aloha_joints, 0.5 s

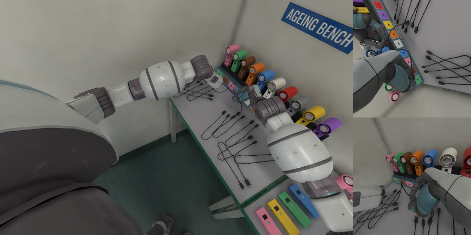R joints 47 25 -54 96 20 -48 87, 742 81 143, 15 69 -71, 98 -22 -1, 0, tips 25 47 133, 30 62 135, 9 56 79. L joints 45 40 -44 100 27 -56 -63, 788 253 154, 75 46 -48, -22 86 47, 0, tips 21 -47 153, 26 -68 154, 9 -55 79. Torso joints 554. Base. Camera 107 39 743, 48 31 -82, 54 -84 0
[0.778, 0.706, -0.760, 1.742, 0.472, -0.981, -1.095, 0.00, 0.021, -0.047, 0.153, 0.026, -0.068, 0.154, 0.009, -0.055, 0.079, 0.813, 0.441, -0.934, 1.684, 0.358, -0.837, 1.525, 0.00, 0.025, 0.047, 0.133, 0.030, 0.062, 0.135, 0.009, 0.056, 0.079, 0.554, 0.000, 0.000, 0.000]

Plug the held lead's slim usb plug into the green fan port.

[0.950, 0.737, -1.033, 1.627, 0.478, -0.841, -1.680, 0.00, 0.024, -0.062, 0.147, 0.027, -0.054, 0.149, 0.009, -0.055, 0.079, 0.870, 0.348, -0.953, 1.464, 0.359, -0.738, 1.496, 0.00, 0.025, 0.057, 0.129, 0.030, 0.053, 0.129, 0.009, 0.055, 0.079, 0.554, 0.000, 0.000, 0.000]
